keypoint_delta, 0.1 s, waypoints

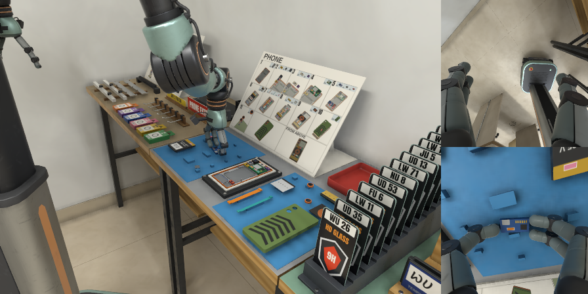R -13 497 931, 0 100 0, -38 0 93, 41, tips 0 -30 130, 12 28 131, -12 28 131. L -687 256 1104, 0 100 0, 99 0 -12, 126, tips 0 75 145, 12 -74 147, -12 -74 147. Base. Camera 1283, 0 46 89, 100 0 0

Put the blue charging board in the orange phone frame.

R500500501498500502502500494t500500500i500500500m500500500 L500500500 B500500500
